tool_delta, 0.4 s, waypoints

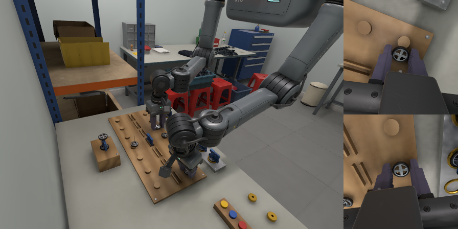R -21 462 631, 0 100 0, 85 0 53, 32. L 96 464 399, 24 94 22, 67 1 -74, 30. Base. Camera 481, 5 53 84, 100 -9 0

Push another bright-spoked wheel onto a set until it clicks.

R500500499500500500468 L501500496500500499470 B500500500
